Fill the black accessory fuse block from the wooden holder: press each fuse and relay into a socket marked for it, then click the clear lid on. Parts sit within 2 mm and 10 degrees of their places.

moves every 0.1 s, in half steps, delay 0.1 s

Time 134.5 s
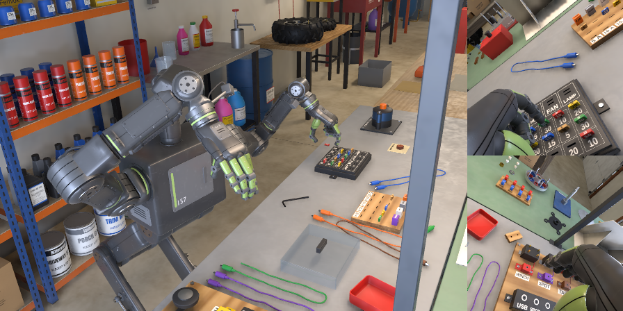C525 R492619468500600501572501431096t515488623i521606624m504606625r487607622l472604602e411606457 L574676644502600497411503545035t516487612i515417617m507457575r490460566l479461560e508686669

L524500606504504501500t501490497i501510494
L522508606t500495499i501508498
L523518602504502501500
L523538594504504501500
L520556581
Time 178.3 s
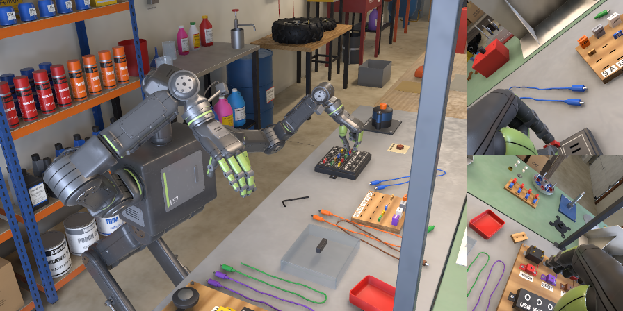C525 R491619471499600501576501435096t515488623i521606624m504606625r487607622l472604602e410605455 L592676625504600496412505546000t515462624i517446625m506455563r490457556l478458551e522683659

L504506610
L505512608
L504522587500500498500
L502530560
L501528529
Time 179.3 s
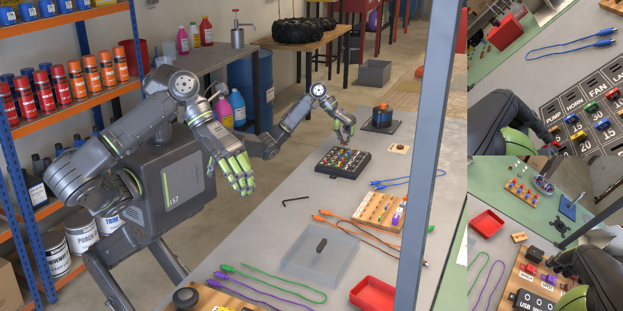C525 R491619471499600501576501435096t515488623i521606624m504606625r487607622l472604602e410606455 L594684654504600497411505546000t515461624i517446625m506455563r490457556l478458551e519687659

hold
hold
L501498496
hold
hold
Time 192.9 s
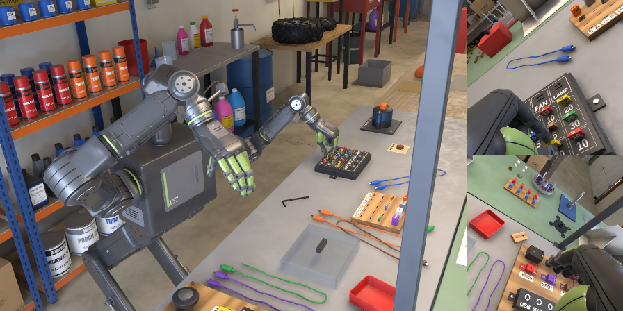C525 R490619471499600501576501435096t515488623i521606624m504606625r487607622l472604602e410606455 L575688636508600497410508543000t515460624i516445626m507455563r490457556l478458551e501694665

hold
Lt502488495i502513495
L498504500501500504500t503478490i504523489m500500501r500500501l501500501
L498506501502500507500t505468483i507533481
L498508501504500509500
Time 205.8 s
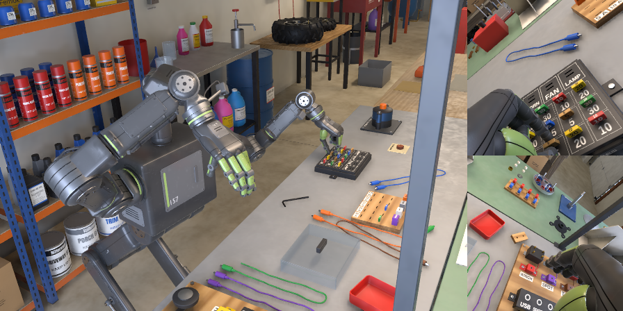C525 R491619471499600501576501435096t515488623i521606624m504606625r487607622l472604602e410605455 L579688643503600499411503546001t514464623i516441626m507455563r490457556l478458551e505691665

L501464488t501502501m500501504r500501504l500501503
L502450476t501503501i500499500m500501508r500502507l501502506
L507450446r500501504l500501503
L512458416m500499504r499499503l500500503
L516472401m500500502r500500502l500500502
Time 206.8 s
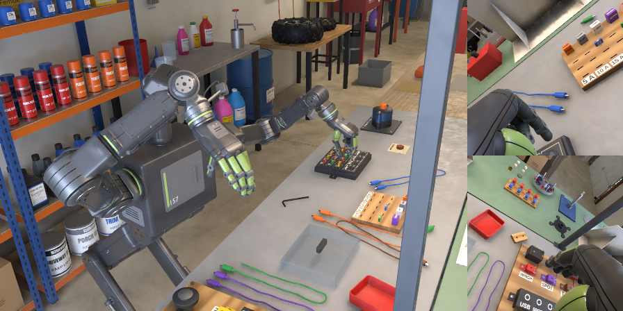C525 R491619471499600501576501435096t515488623i521606624m504606625r487607622l472604602e410605455 L585676604503600499411503546004t515467624i516440626m506457574r490459565l479461559e522670664

L514496397499500498500
L516496397r500500501
L516496397
L514498397
L514498397499500498500
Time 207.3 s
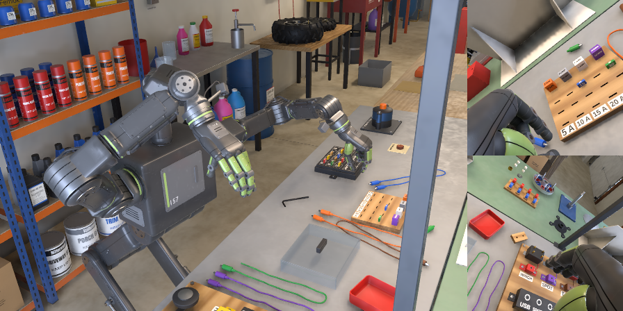C525 R491619471499600501576501435096t515488623i521606624m504606625r487607622l472604602e410605455 L589676580503600499411503546004t515467624i516440626m507457574r490460566l479461559e531651658

L515496395e542418430
L515498395
L515502395
L516510399
L513520402
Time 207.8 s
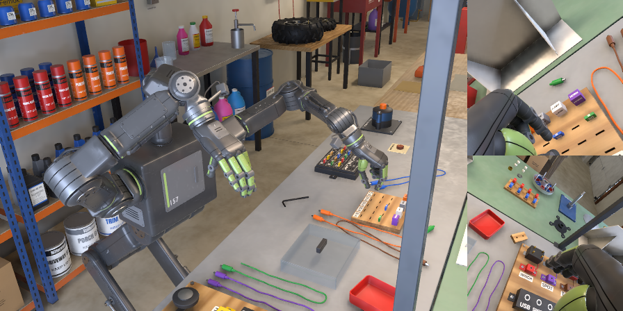C525 R491620471499600501576501435096t515488623i521606624m504606625r487607622l472604602e410605455 L594678549504600499411504546004t515467624i516440626m507457574r490460566l479461559e544626633

L509530426
L506536456
L502530482497500497500
L499520496
hold
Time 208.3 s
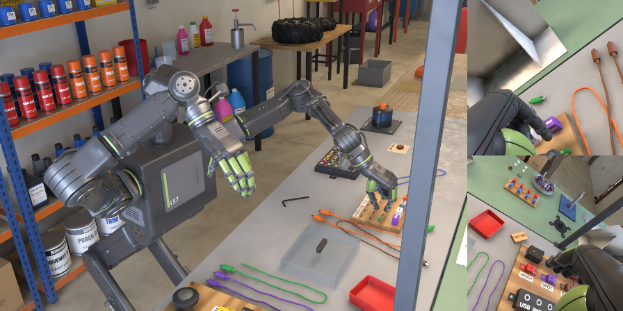C525 R491620471499600501576501435096t515488623i521606624m504606625r487607622l472604602e410605455 L596686538504600498412505546004t515467624i516440626m507457574r490460566l479461559e547625622

hold
hold
L498508501
L498518501500500502500
L498522501e501500496
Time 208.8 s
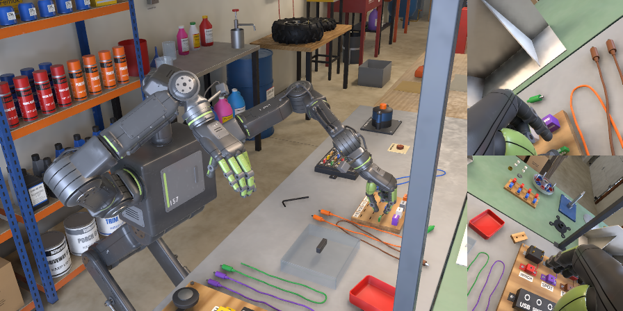C525 R491620471499600501576501435096t515488623i521606624m504606625r487607622l472604602e410605455 L596688538504600498412505546004t515467624i516440626m507457574r490460566l479461559e548625622

L500518502e499494494
L498514500e499494496
L498512500e500500498
L498508500
L498504501
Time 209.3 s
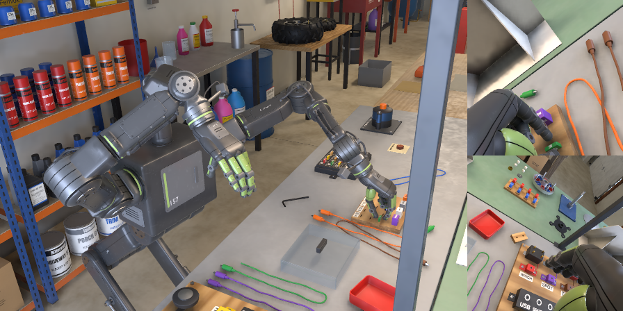C525 R491620471499600501576501435096t515488623i521606624m504606625r487607622l472604602e410605455 L596693538503600497412504546004t515467624i516440626m507457574r490460566l479461559e548625621

hold
hold
Lt500496501i501506500
hold
Lt500495500i501506500
Lt500493499i500506499
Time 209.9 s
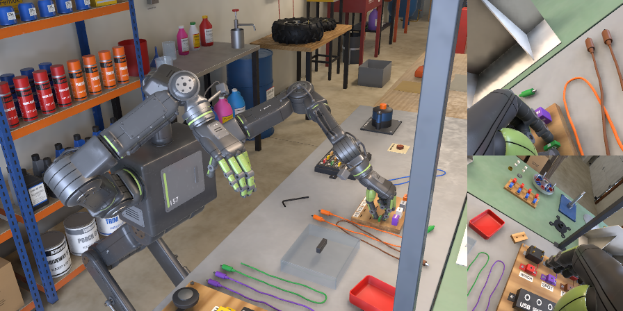C525 R491620471499600501576501435096t515488623i521606624m504606625r487607622l472604602e410605455 L596693538504600497412504546000t515464625i517444626m507457574r490460566l479461559e548625621

Lt500495500i500504500
Lt500495498i500505498m500500499r500500499
Lt501491497i502510496m500500497r500500497l500500498
Lt501489495i502511495
Lt501487495i501508496m500500497r500500497l501500497
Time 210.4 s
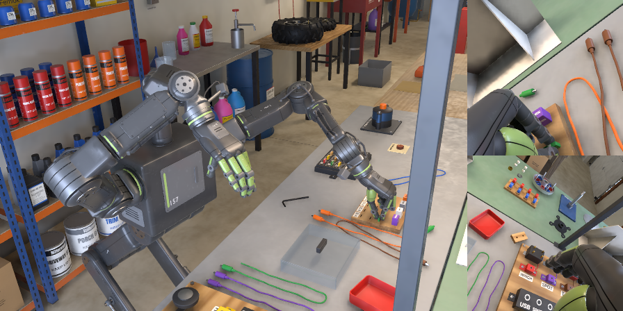C525 R491620471499600501576501435096t515488623i521606624m504606625r487607622l472604602e410605455 L596693538504600497412504546000t515463625i517448626m507456572r490460564l479461558e548625621

Lt501488496i501507497m500500497r500500497
L498490500i501506497m500500497r500500497l501499498
L498480501i501506497m500500497r500500497l500500498
L497458505
L494440517i501506497m500500497r500500497l500500498
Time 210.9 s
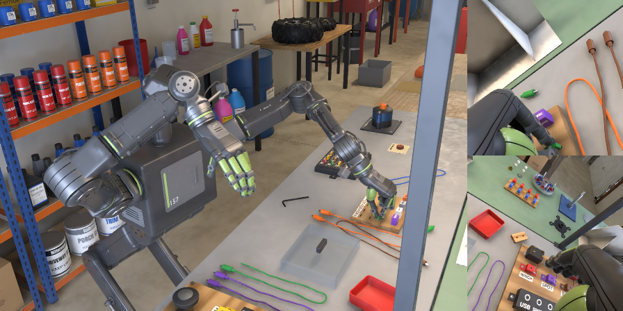C525 R491620471499600501576501435096t515488623i521606624m504606625r487607622l472604602e410605455 L596691538503600498412504546000t515464625i517449625m507456568r490460560l479460555e547624622

L493434548
L489438580t502487496i501506497m500500497l500499498
L486458600i501506497m500500497r499499498l500499498
L487476608
L488490612
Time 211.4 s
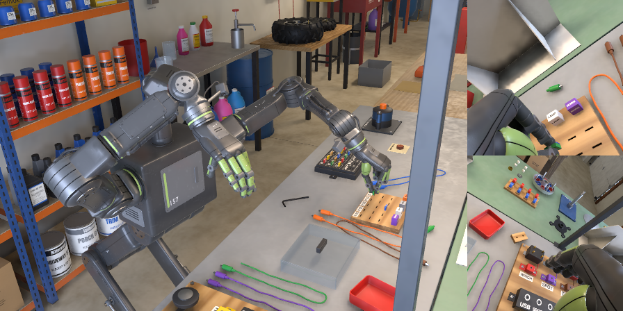C525 R491619471499600501576501435096t515488623i521606624m504606625r487607622l472604602e410605455 L594677556504600497412505546000t515464625i517449625m507456564r490459557l479459552e539629643

L486496612i501506497m500499499r500498499l500499499
L484500609
L484500611
L486500612e460620538
L488500610e459604525
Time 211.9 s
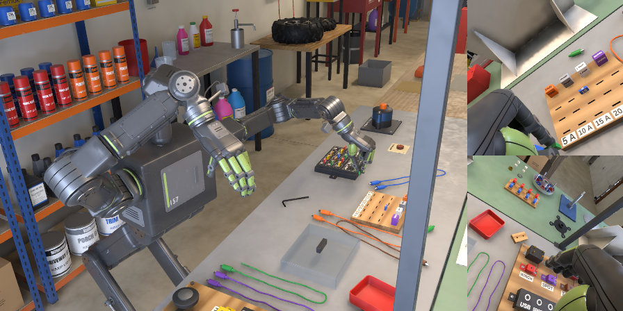C525 R491619471499600501576501435096t515488623i521606624m504606625r487607622l472604602e410605455 L591676586504600496412506546000t515464625i517449625m507455562r490458556l478458551e529659660

L488500612
L486498612501500502500
L485498614
L488500612
L488500612
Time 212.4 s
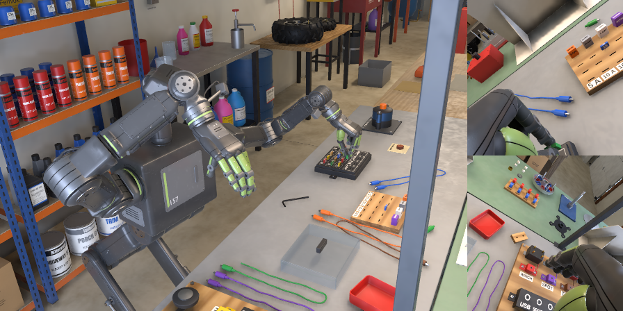C525 R491619471499600501576501435096t515488623i521606624m504606625r487607622l472604602e410605455 L587676616504600496412505546000t515464625i517449625m507455562r490458556l478458551e519680662

L488502612502500500500
L488510610
L487520606e471520508
L491532580
L494538552
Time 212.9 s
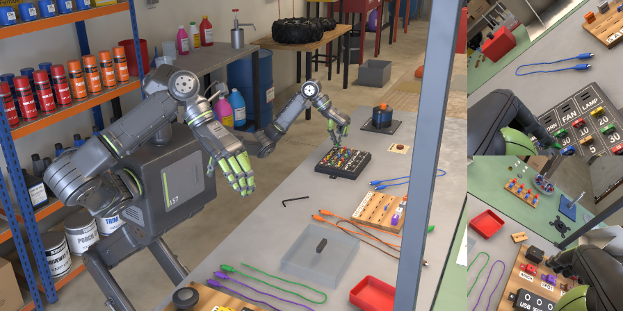C525 R491619471499600501576501435096t515488623i521606624m504606625r487607622l472604602e410606455 L584680645504600496412505546000t515464625i517449625m507455562r490458556l478458551e512688663

L496532524
L499520506
L500508498
hold
hold
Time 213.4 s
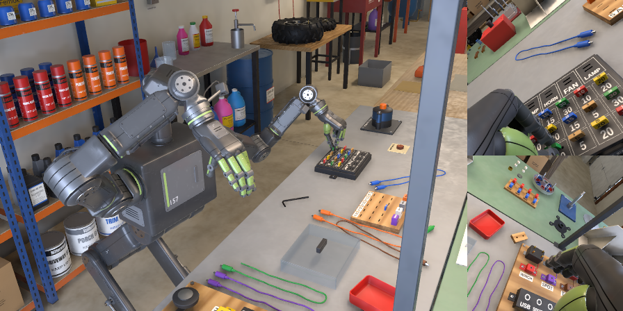C525 R491619471499600501576501435096t515488623i521606624m504606625r487607622l472604602e410606455 L584686650504600497411505546000t515464625i517449625m507455562r490458556l478458551e510691663

hold
hold
hold
L501496496i501505498
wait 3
L500500498502494500500
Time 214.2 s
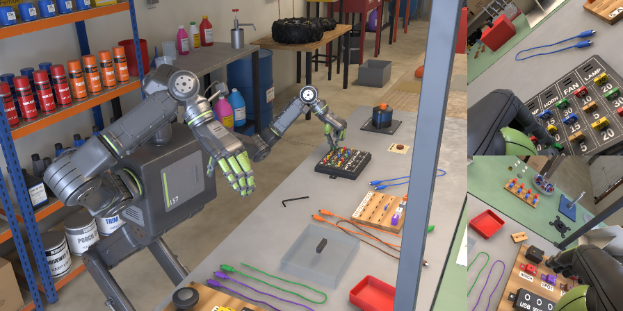C525 R491619471499600501576501435096t515488623i521606624m504606625r487607622l472604602e410606455 L584686650504600497411505546000t515464625i517449625m507455562r490458556l478458551e510691663

L502502499504490501500
L500504498504492501500
L500504498
L499504498
L498506500500500502500
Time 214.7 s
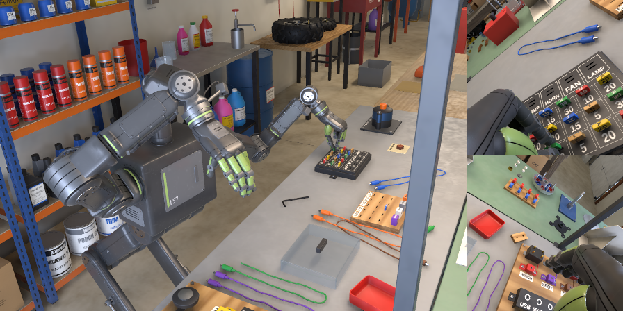C525 R491619471499600501576501435096t515488623i521606624m504606625r487607622l472604602e410605455 L585687650503600500409503542000t515464625i517449625m507455562r490458556l478458551e509691663

hold
L500502500
hold
hold
L496504501t503482494i501508496m500500501l500500501
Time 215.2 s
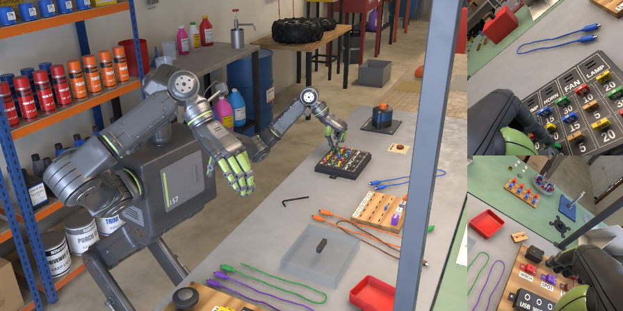C525 R490619471499600501576501435096t515488623i521606624m504606625r487607622l472604602e410605455 L585688650503600499409503542000t515464625i517449625m507455562r490458556l478458551e509691663

L493508502t505472488i504519490m500500502r500500501
L493510504t506463481i506528483m500500501
L493512504i507530482
L495516503500500502500t505467483i507532481r500499499
L495518503t506469484m500500499
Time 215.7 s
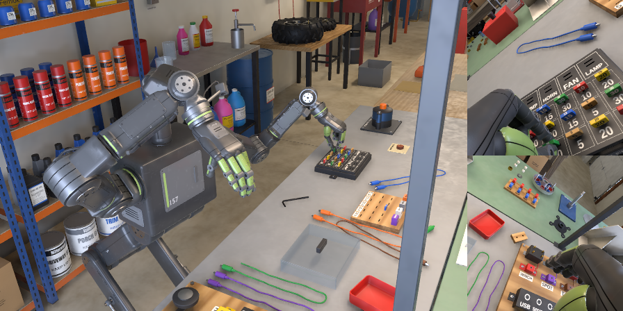C525 R490619471499600501576501435096t515488623i521606624m504606625r487607622l472604602e410605455 L584689650503600499409504542000t515459623i516446626m507455564r490458557l478458551e508692662

L495522503501500504500l501500499
L497524503
hold
Lt504469484i507534480
hold
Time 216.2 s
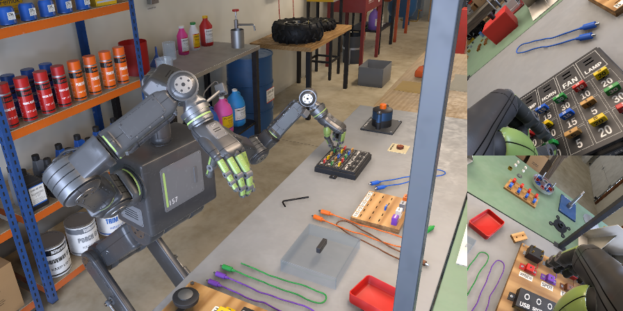C525 R490619470500600501576501435096t515488623i521606624m504606625r487607622l472604602e410605455 L584689650504600499409504542000t515459623i516445626m507455563r490457556l478458551e508693662

hold
L498512501t502484493i503519492
L500506498500500502500t501500500i499500500
L501502496t500502500i499498500
L499496496t499504500i497497499
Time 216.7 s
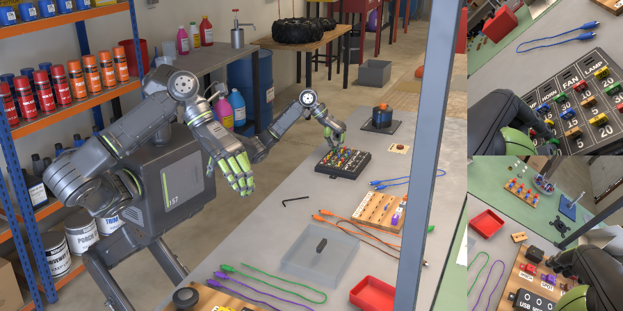C525 R491619471499600501576501435096t515488623i521606624m504606625r487607622l472604602e410605455 L584689650503600499409504542000t515460623i518444626m507455563r490457556l478458551e508693662

Lt500506500i499495499m500500502r500501502l500501501
L500492498t500507500i498495499m500503504r500504504l500502505
L499486498t500505501i499497500m500501507r500501505l500501504
L499478496t500502501m500500504r500501503l501502504
L501462488m500500503r500499504l501501504
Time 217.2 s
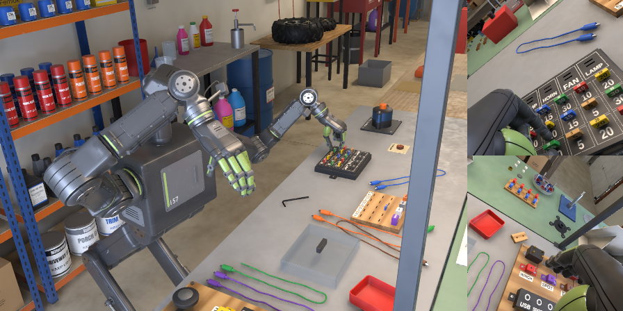C525 R491619471499600501576501435096t515488623i521606624m504606625r487607622l472604602e410605455 L584688650503600499409503542005t514468624i515438625m507457568r490459560l478460555e509691663

L504448474m500500502l501501504
L512450443r499499503l500500503
L517460413m500500502r500500502
L520474398500502498500m500500502l500500501
L522484392m499500502r500501501
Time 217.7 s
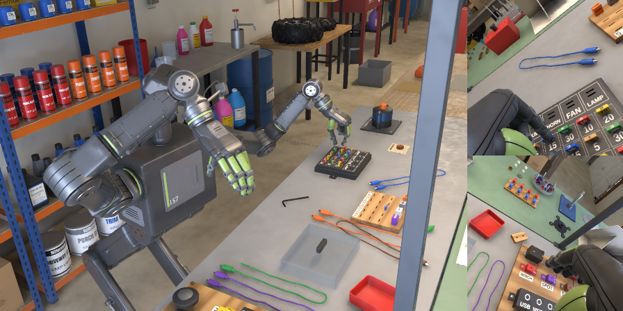C525 R490619471499600501576501435096t515488623i521606624m504606625r487607622l472604602e410606455 L586677639503600499409503542004t515467624i515439626m507457571r490459564l479461559e516684663

L522494392m499500502r500501501e524458502
L522496392m500499502
L521498394499502498500
L522496392
L522498392499502498500
